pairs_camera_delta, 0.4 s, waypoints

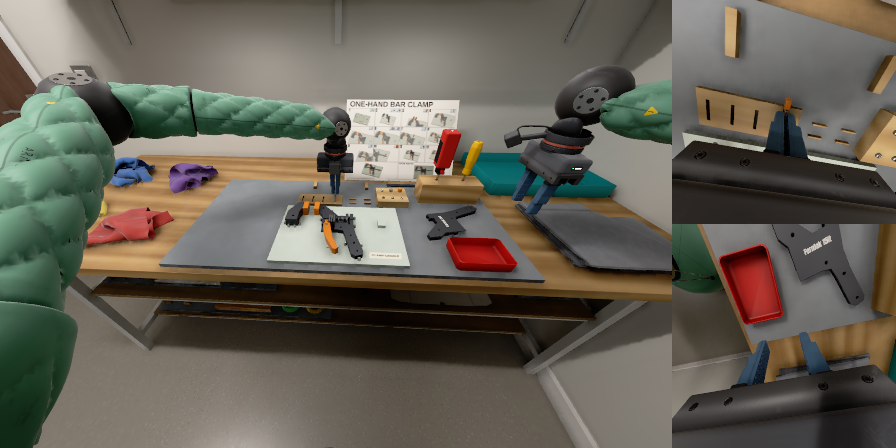R 427 -50 504, 0 78 63, 6 -63 78, 43. L -2 -117 760, 0 78 63, 100 4 -4, 3. Base. Head 3 38. Camera 435, 0 -78 -63

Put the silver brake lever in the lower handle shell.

R: position x=+0 y=+0 z=+0 rotation rx=-0.1 ry=+0.2 rz=-0.3 | L: position x=+16 y=+12 z=-57 rotation rx=-0.4 ry=+0.1 rz=-0.1 grip=-3 | base forward=+0 left=-1 turn_left=+0.0 | head pan=-0.2 tilt=-0.1
